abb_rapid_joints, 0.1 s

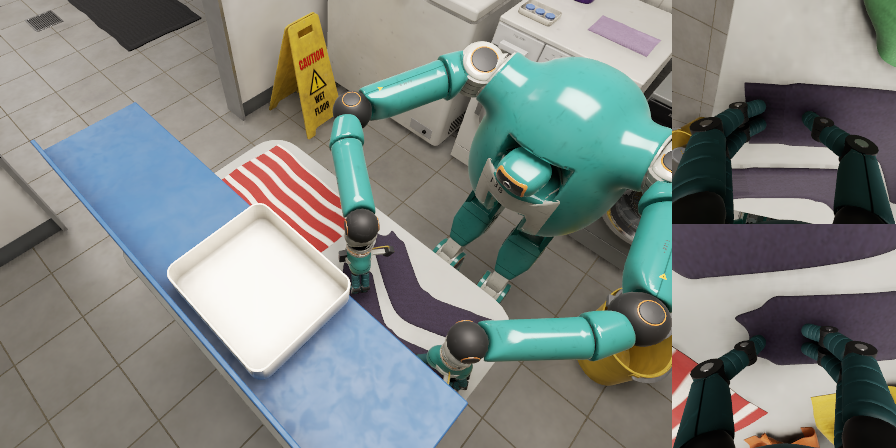R joints 84 50 -72 85 83 -81 -1, 533 -168 838, 0 1 -100, 59 81 1, 39, tips 0 -29 146, 12 27 147, -12 27 147. L joints 88 37 -72 65 -97 83 -23, 583 127 839, 0 0 -100, 36 -93 0, 40, tips 0 29 145, 12 -28 147, -12 -28 147. Torso joints 460. Base. Camera 929 112 1809, -41 -37 -83, -69 72 2
T_ROB_R: MoveAbsJ [83.6,49.7,-72.2,84.9,83.3,-81.2,-1.4], vmax, fine, tool0;
T_ROB_R: g_MoveTo 39.4;
T_ROB_R: Set_thumb [0.0,-29.2,145.8];
T_ROB_R: Set_index [11.5,27.3,146.8];
T_ROB_R: Set_middle [-11.5,27.4,146.7];
T_ROB_L: MoveAbsJ [87.6,37.3,-71.6,65.4,-97.3,82.9,-22.7], vmax, fine, tool0;
T_ROB_L: g_MoveTo 39.8;
T_ROB_L: Set_thumb [0.0,29.0,145.3];
T_ROB_L: Set_index [11.5,-27.9,146.7];
T_ROB_L: Set_middle [-11.5,-27.9,146.7];
Set_torso [459.6];
Set_base [0.0,0.0,0.0];

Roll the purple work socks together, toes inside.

T_ROB_R: MoveAbsJ [83.5,49.5,-72.3,84.5,83.1,-81.0,-1.5], vmax, fine, tool0;
T_ROB_R: g_MoveTo 41.5;
T_ROB_R: Set_thumb [0.0,-29.0,145.2];
T_ROB_R: Set_index [11.5,29.5,146.6];
T_ROB_R: Set_middle [-11.5,29.5,147.4];
T_ROB_L: MoveAbsJ [87.4,37.2,-71.6,65.2,-97.4,82.6,-22.8], vmax, fine, tool0;
T_ROB_L: g_MoveTo 40.8;
T_ROB_L: Set_thumb [0.0,29.3,145.3];
T_ROB_L: Set_index [11.5,-28.6,147.2];
T_ROB_L: Set_middle [-11.5,-28.6,147.3];
Set_base [0.0,-0.1,0.0];
